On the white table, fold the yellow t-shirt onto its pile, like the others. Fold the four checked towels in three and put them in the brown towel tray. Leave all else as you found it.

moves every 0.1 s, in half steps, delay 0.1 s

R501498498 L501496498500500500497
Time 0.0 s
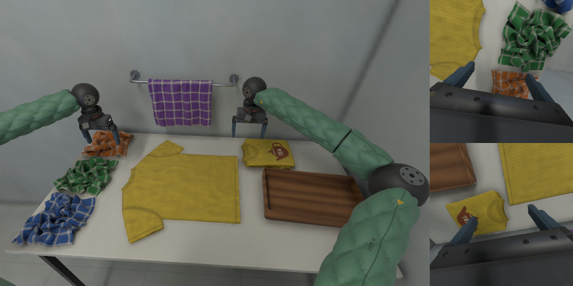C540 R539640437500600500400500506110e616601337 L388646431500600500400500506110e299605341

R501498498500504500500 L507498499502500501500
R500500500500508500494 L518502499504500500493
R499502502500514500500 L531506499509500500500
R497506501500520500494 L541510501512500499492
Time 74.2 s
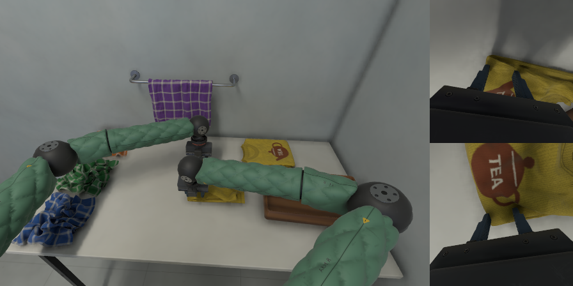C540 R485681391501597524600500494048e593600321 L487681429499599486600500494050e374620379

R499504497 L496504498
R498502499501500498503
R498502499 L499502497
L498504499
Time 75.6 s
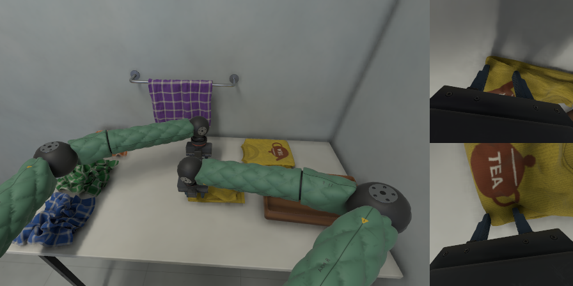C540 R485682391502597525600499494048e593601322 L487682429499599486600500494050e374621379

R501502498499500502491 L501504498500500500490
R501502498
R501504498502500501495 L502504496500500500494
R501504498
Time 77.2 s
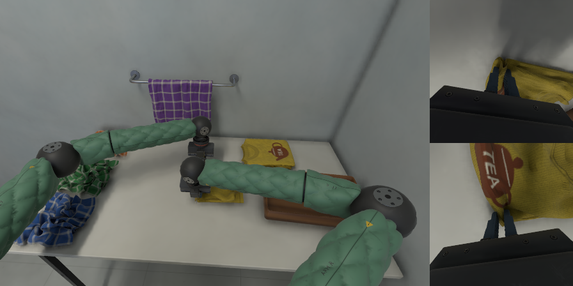C540 R487682391502597525600500494013e594601320 L489682429499599486600501494013e377621379

R502504496498500499494 L502504496500500500494
L499504497501500498494
L499504497501500498494
R501504498500500500500
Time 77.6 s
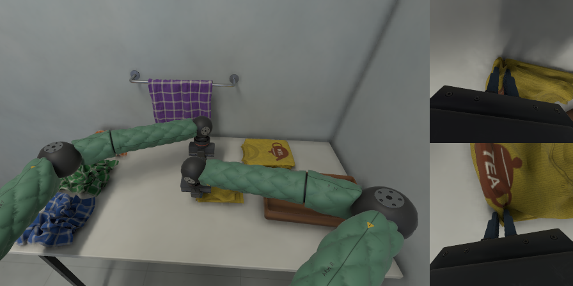C540 R487682391502597525600500494012e595601319 L490682429498599486600501494011e377621379

hold
hold
hold
R499500497 L499502497
R499492497e498494505 L499494497e515502500
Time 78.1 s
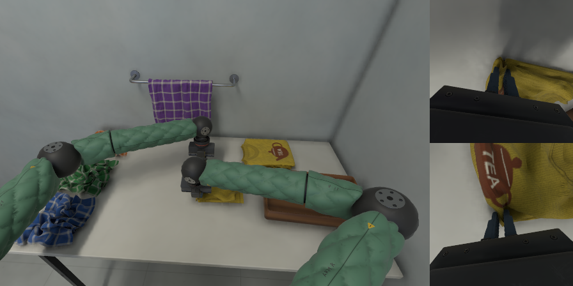C540 R488682391501597525600500494012e595602319 L490682429498599486600501494011e377621379

R499480497e498482505 L499480497e513488499
R499464497e498470505 L499464497e513476499
R498450495e498462505 L497450497e513466499
R497440497e498456504 L497440497e516458498
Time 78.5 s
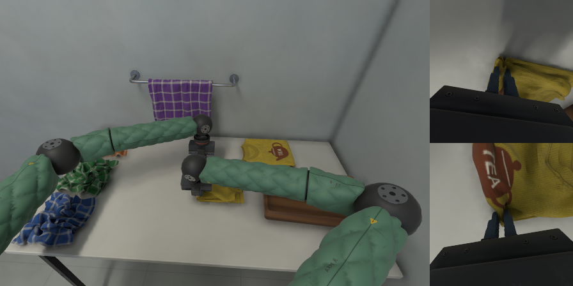C540 R488678391501597525600500494012e595597319 L490678429499599486600501494011e377617379

R497440497e496456505 L499440497e518458499
R498448499e496460505 L499448497e518464499
R498460499e498470505 L499460497e518474499
R499460497e498470505 L498460499e518474499
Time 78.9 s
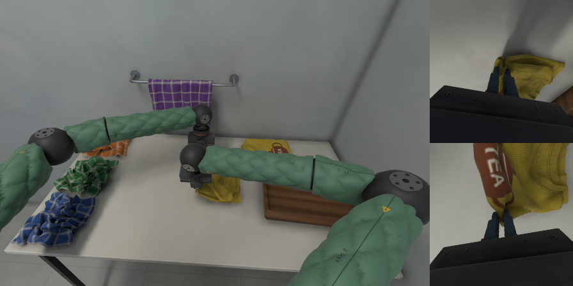C540 R488666391501597525600500494012e595586319 L490666429499599486600500494011e377606379

R499454497e498462505 L498454499e518466499
R497450497e496460505 L499450497e518462499
R497460497e495470506 L497458497e518472499
R496462498e497472507 L497460497e518476499
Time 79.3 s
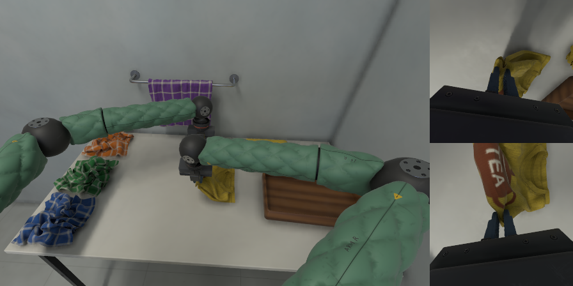C540 R488657391501597525600500494012e595577319 L490658429499599486600500494011e377597379

R498458499e497466507 L498458499e518472499
R498450499e498460505 L498452499e520464500
R497452497e498460505 L499452497e518464499
R497454497e495462506 L497452497e518466499
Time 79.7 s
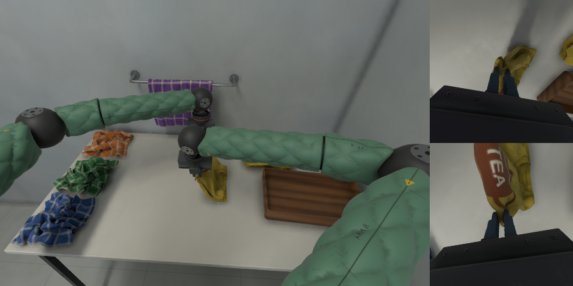C540 R488649391501597525600500494012e595569319 L490649429499599486600500494011e377588379

R497460497e495466506 L497458497e520470500
R498468499e497472507 L498468499e521476498
R498480499e497484507 L499480497e521488498
L499492497e520500500
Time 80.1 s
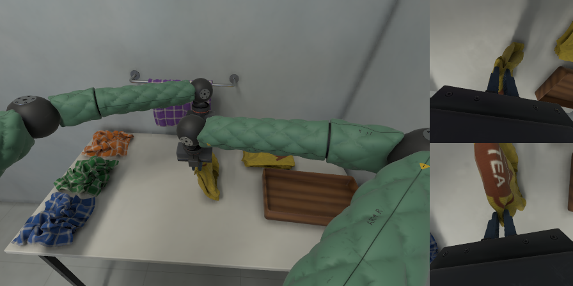C540 R488641391501597525600500494012e595560319 L490641429499599486600500494011e377580379

Re498506505 Le518510499
hold
hold
hold
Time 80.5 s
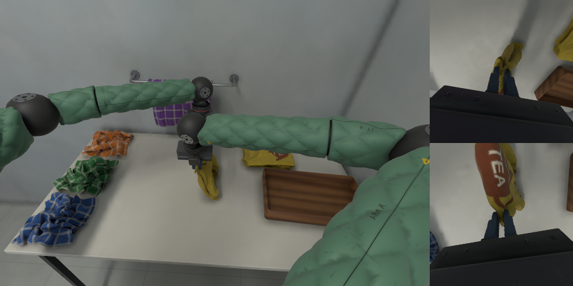C540 R488640392501597525600500494012e595559319 L490640429499599486600500494011e377578379

hold
hold
hold
hold
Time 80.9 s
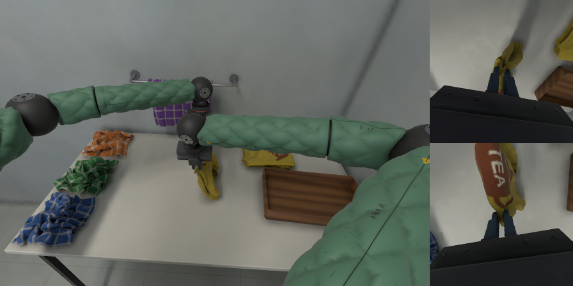C540 R488640391501597525600500494012e595559319 L490640429499599486600500494011e377579379

hold
hold
hold
hold
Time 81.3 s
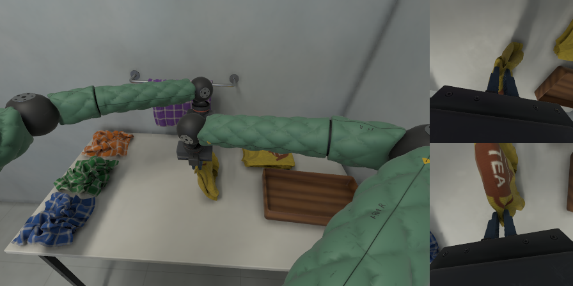C540 R488640391501597525600500494012e595559319 L490640429499599486600500494011e377579379

hold
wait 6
R497484497498500499500 L496484498
R497470497 L496470498
R497454497 L497454497
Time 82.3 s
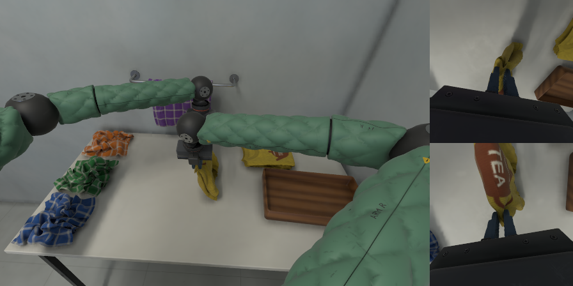C540 R488639391502597524600500494012e595559319 L490639429499599486600500494011e377578379

R497446497500498500500 L495446496498498499500
R502446495498490499500 L491444496498490499500
R510450498498482499500e509486484 L484448497498482499500e501482498
R513454499497474501500e513490480 L479454497498474499500e495482498
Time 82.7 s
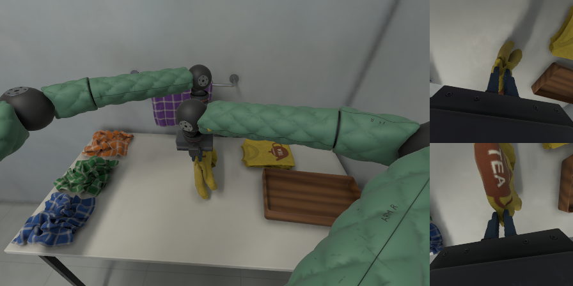C540 R488628391501597524600500499011e596555317 L489628429500599485600500499010e375574379

R518458499497468501500e517498477 L476458496496468498500e487490499
R520464500498466499500e515504481 L475466493496466498500
R521470503498464499500e512504483 L475468493496464498500
R520474504498464499500 L473474492498464499500
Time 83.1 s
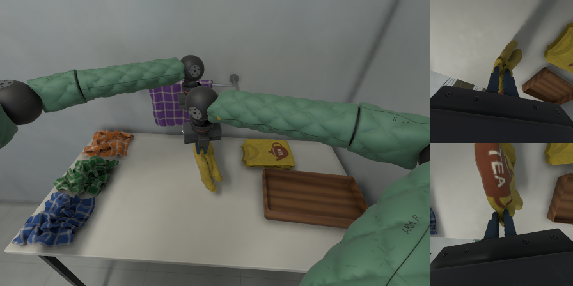C540 R493621391495598522598500522011e600553311 L484621428504599484598500522010e369570379

R517478506498466499500 L474478489496464500500
R517484506498466499500 L475486487496466498500
R516490507499466497500 L478490486496466498500
R516496509499464497500 L477494488496464498500
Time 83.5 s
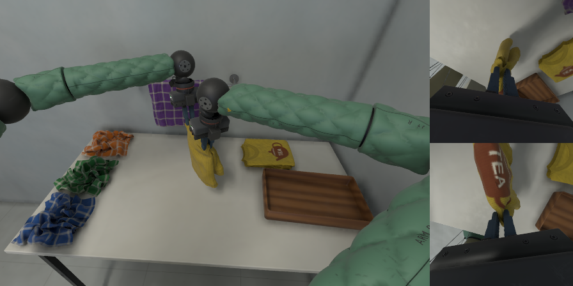C540 R497617393490598518589500546011e602554307 L479617426509598483589500546010e361569379

R515498511499464497500 L479496484496466498500e479504497
R515496511498466499500e498508505 L479498484499466497500
R515496511498466499500e497502507 L481496483499466497500
R512494512499466497500 L480492480497466497500
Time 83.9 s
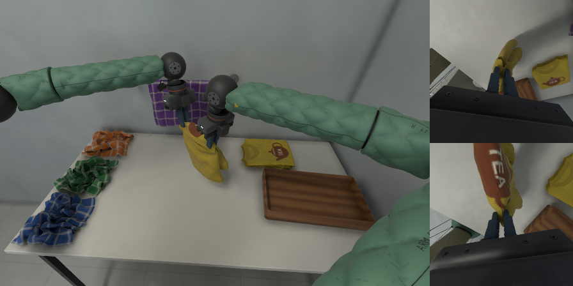C540 R501617396487598514574500567011e604556306 L475617424515598485574500567010e353568378

R512500512499466497500 L481498478497466497500
R511496516499464497500 L483496479497464497500
R510496517499464497500 L486498478497466497500
R508496517499464497500 L486498478499466497500
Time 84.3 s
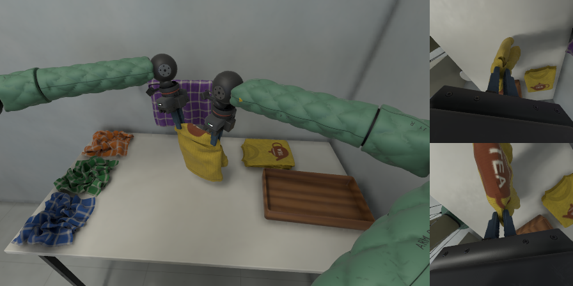C540 R504617399486598510554500584011e603556306 L472617420520597487554500584010e345568377

R505496518499466497500 L486496476499466497500
R505496518499466497500e485502524 L487496475499466497500
R505498518499466497500e481500527 L489496475497464497500
R503496519499466497500 L491496476499466497500
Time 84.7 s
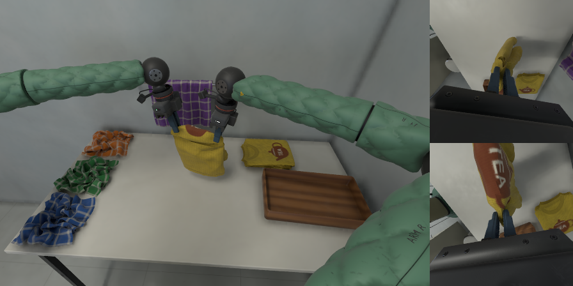C540 R506617403485599505531500595010e602557309 L469617415525597492531500595010e337568375

R500496520500466496500 L494496475499466497500
R498496519502466496500 L494496473500466496500
R498498519501466498500 L495496476500466496500e486498496
R498496519501464498500 L496494474500466496500e495490498
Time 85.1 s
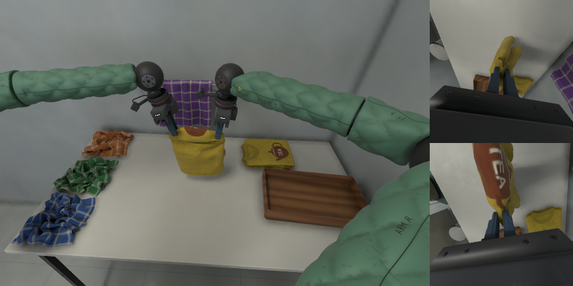C540 R506617408486599501506500600010e599557313 L468617410529596499506500600009e332567374

R496494520501464498500 L499496473499466497500
R494496519502466496500 L499498473499464497500
R494496519502466496500 L500496476502464496500
R491498520501466498500 L502496477502466496500
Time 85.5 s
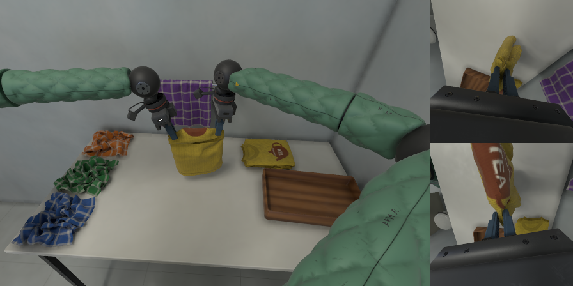C540 R506617412488599498480499598010e596557317 L468617405530595506480500598009e329564373

R489498519501466498500 L504496476502466496500
R489496519502464496500e468498536 L507496475502466496500
R488496517502466496500 L506496476502466496500
R485494515502466496500 L508496477501466498500e520488504
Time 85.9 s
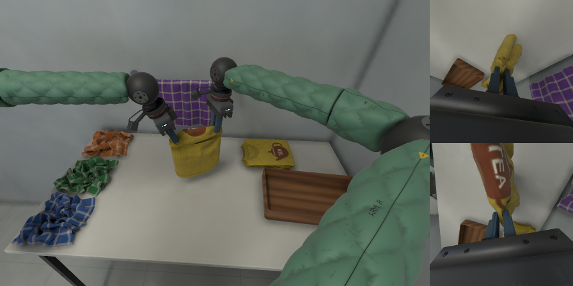C540 R504617417491599496456500590010e592557322 L470617401530594515457500590009e328561372

R485496515501466498500 L510496478501464498500
R483496514503464499500 L512496479502464496500
R483498514503466499500 L511498481502466496500
R481496513503466497500 L511498481503466497500
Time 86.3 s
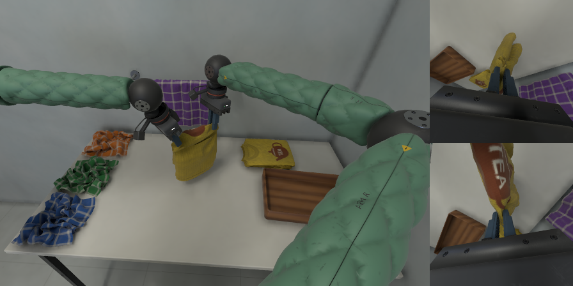C540 R501617421493600495435499576010e588557327 L472617397527594523435500576009e331558373

R479496513502466496500 L513496482503466499500
R478496510501466498500 L515496481503466499500e540490509
R478496510503464499500 L516496483503466497500e538488508
R479496508503464499500 L517496486503464497500
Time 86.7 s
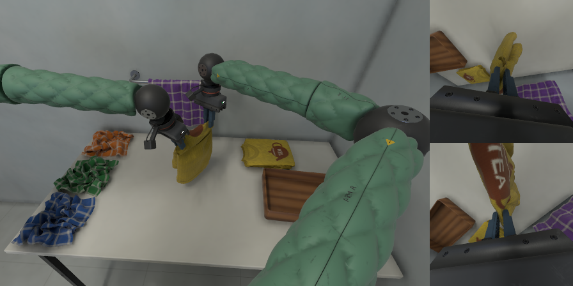C540 R497617424496600494418500557010e584557331 L475617393521593531418500557009e337555374

R477496507503466499500 L517496486503464499500
R475498506503466499500 L517496486503464499500
R475496506503466499500e471502526 L518496488503466499500
R476496505503466499500 L517496490503468499500
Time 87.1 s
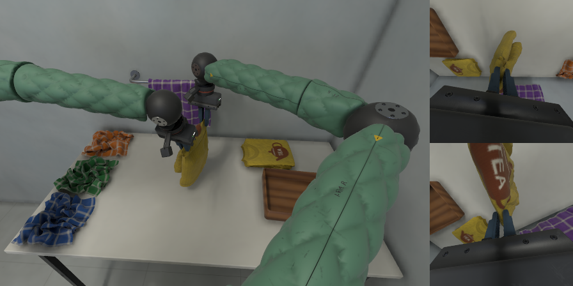C540 R493617426498600495406500534010e580558335 L480617391513592537406500533009e346552375

R478494501503470499500 L515496491503470499500
R478496499503474499500 L514496493503474499500
R483496499502478501500 L511496496504478500500
R487498499502482501500 L508496497503482499500
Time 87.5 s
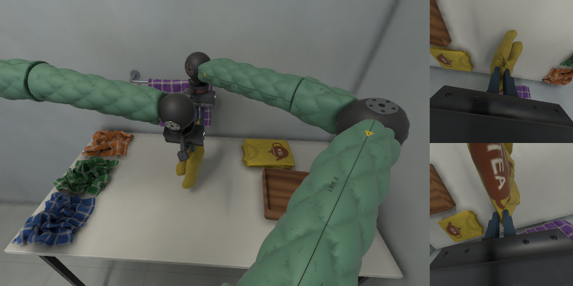C540 R489617427499600496401500514010e577557338 L483617390505591541401500513008e355550376

R490496498500488500500 L506496496503488499500e521504503
R492496499500494500500
L499496497500498500500
hold
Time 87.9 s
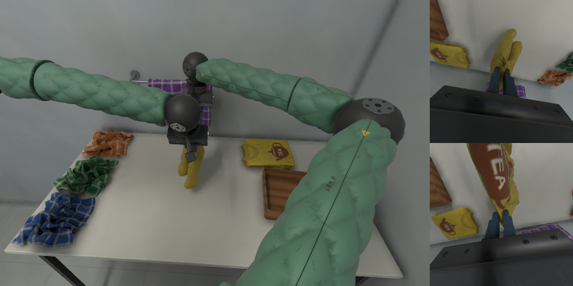C540 R487617427499600496400499506010e576557339 L485617389502590543400500506008e359549376

hold
R499496497
hold
hold
hold
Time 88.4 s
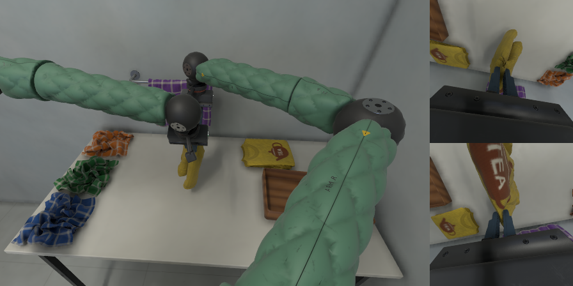C540 R487617427499600496400499506010e576557338 L485617389502591542400500506008e359549376

hold
hold
hold
hold
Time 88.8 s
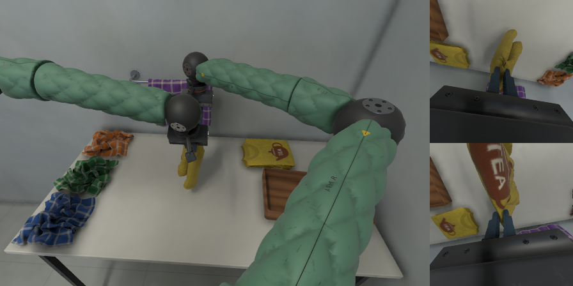C540 R487617427499600496400499506010e576557339 L485617389502591542400500506008e359549376

hold
hold
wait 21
B501500499
B503499495
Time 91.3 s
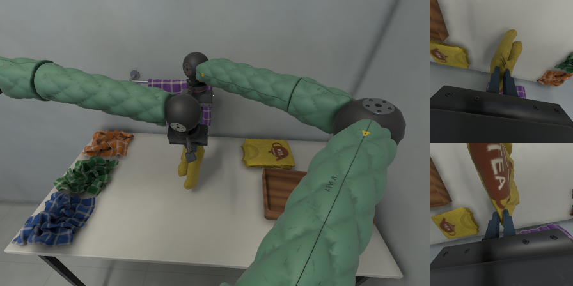C540 R487617427499600496400499506010e576557339 L485617389502591542400500506008e359549376

B508498489
B513498483
R500500500500498500500 B517498478
B520497474
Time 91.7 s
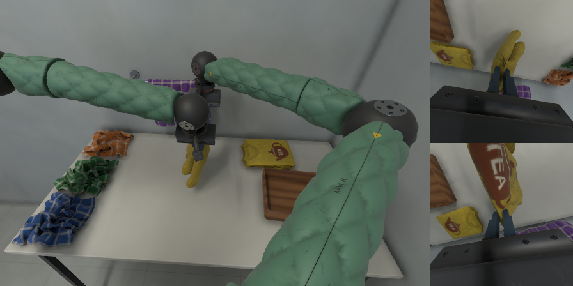C540 R496617428499600497401499510010e580558337 L492617391504591542401500510008e365550381

R496496498 B523496470
B525496467
B525496466
B526495465
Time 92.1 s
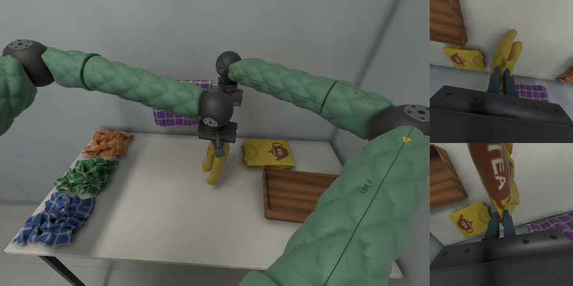C540 R517617431499600496402499518010e592558333 L509617394508591541402500519008e381549395

B524495467
B523496470
B519497474
B515498479
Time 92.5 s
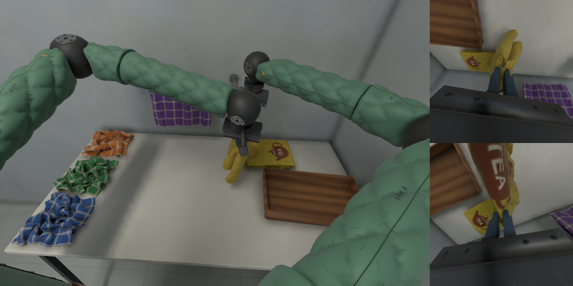C540 R539617432498600497404499527010e605557326 L528617396511591541404499528008e400549409

B511498485
B507499491
hold
hold
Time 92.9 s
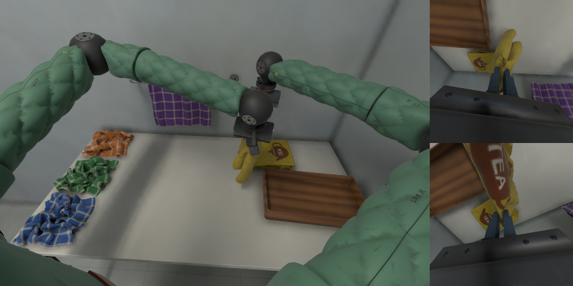C540 R547617431498600497405499531010e610557323 L535617396513591540405500532008e410549415

hold
hold
hold
L498498499
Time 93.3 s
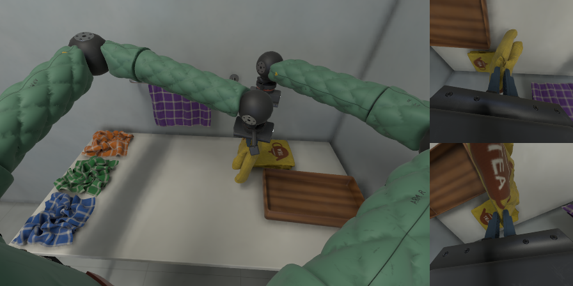C540 R547617431498600497405499531010e610557323 L535617396513591540405500532008e410549415

hold
hold
hold
hold
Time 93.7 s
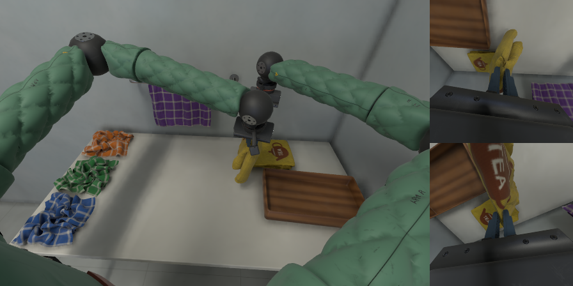C540 R547617431498600497405499531010e610557323 L535617396513591540405500532008e410549415

hold
hold
R498496505501498503500 L502496505502498501500
R498496514503496508500 L505496513501496503500
R498498525506496511500 L510498522500494504500
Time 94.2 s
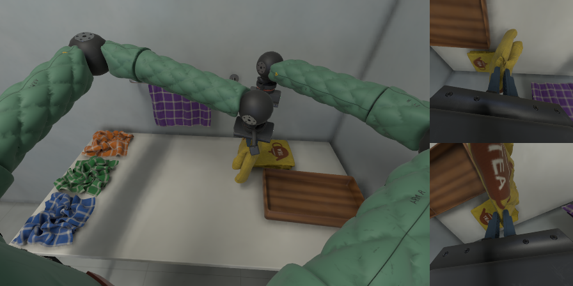C540 R547617432498600497405499530010e610558323 L535617396513591541405499531008e411549415

R499500532506494516500 L513500530501492507500
R499500541509492519500 L515498540503488508500
R498498549510490522500 L515498546505486509500
R496500553511488525500 L516498549504486511500e542502490
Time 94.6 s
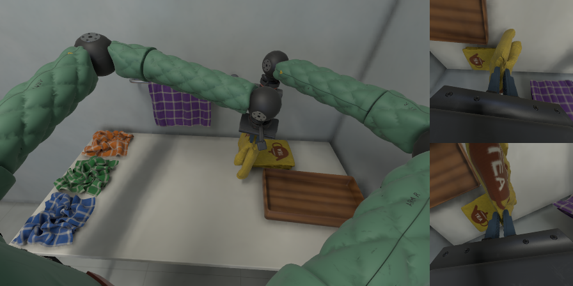C540 R548617439487599501404487526010e610562324 L539617403506591542403494525008e415549414

R495498555511488525500 L510498551504486511500e542502490
R495500555512490523500 L508498552504486511500e536508492
R495500555511492520500 L501500551505486509500e534510493
R493502554511492516500 L499500552506488507500e531514494
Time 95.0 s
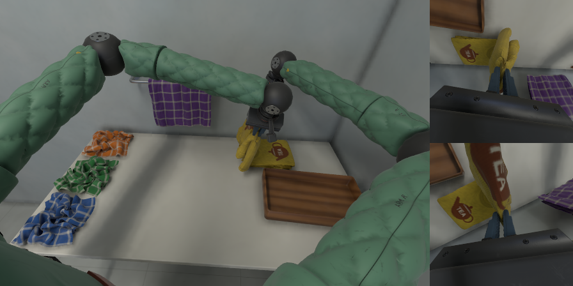C540 R548618451469595506406468516010e608569328 L542618414494589544402486515008e422548412

R491500555511492514500 L499498552506490507500e531514494
R489500554512494512500 L499502552505490509500e529514493
R490500552512494512500 L499502552506490507500e534514493
R488502547510496511500 L499500546504492506500e531516494
